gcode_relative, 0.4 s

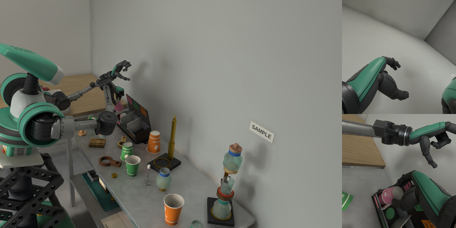R 610 157 947, 25 8 -96, 74 62 24, 37, tips 15 19 124, 24 71 126, 6 71 125, -10 41 63, -22 39 57. L 697 178 1119, 45 -89 -1, 0 1 -100, 76, tips 15 -1 124, 24 -92 125, 6 -92 125, -10 -40 66, -21 -39 60. Base. Camera -205 -1459 1795, 55 70 -45, 81 -57 10

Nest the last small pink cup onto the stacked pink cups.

T1 G91 G1 X26.8 Y6.1 Z-22.8 A-3.1 B-0.4 C-0.3 S22.4
T2 G91 G1 X0.1 Y0.3 Z-0.4 A0.0 B0.0 C0.0 S76.2
